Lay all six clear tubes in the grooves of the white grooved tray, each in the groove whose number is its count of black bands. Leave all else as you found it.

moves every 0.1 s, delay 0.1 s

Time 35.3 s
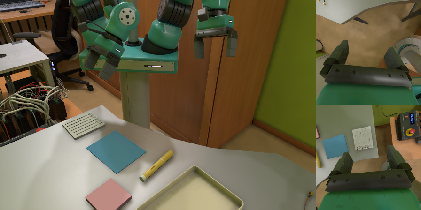C534 R448588424452576456433500574094 L541572421503589455424531557094

R501498500
R500500500
hold
hold
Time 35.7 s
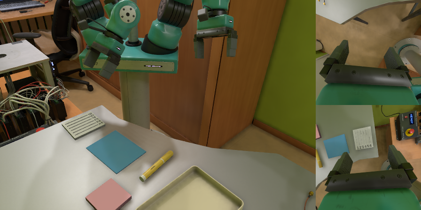C534 R448587424452576456433500574094 L541572421503589455424531557094

hold
hold
hold
hold
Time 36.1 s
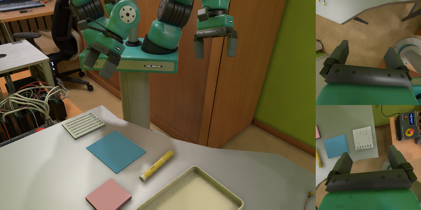C534 R448587424452576456433500574094 L541572421503589455424531557094

done
